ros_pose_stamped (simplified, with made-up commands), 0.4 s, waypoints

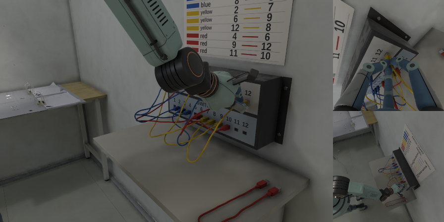R 646 -144 215, 89 10 -45, -45 -6 -89, 3, tips 0 -4 146, 10 7 147, -10 6 147. Base. Camera 126 -531 414, 55 76 -34, 80 -59 -3
pose: {position: {x: 0.6461, y: -0.1438, z: 0.2154}, orientation: {x: -0.638, y: 0.565, z: -0.352, w: 0.387}}
gripper: {position: 0.0027}
thumb: {thumb_x: 0.0000, thumb_y: -0.0036, thumb_z: 0.1462}
index: {index_x: 0.0105, index_y: 0.0069, index_z: 0.1468}
middle: {middle_x: -0.0103, middle_y: 0.0059, middle_z: 0.1466}
base: {forward: 0.0000, left: 0.0000, turn_left: 0.000}

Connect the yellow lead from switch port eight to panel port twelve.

pose: {position: {x: 0.6627, y: -0.1433, z: 0.2173}, orientation: {x: -0.638, y: 0.564, z: -0.353, w: 0.388}}
gripper: {position: 0.0000}
thumb: {thumb_x: 0.0000, thumb_y: 0.0004, thumb_z: 0.1443}
index: {index_x: 0.0015, index_y: 0.0014, index_z: 0.1428}
middle: {middle_x: -0.0033, middle_y: 0.0016, middle_z: 0.1426}
base: {forward: -0.0002, left: 0.0000, turn_left: 0.000}
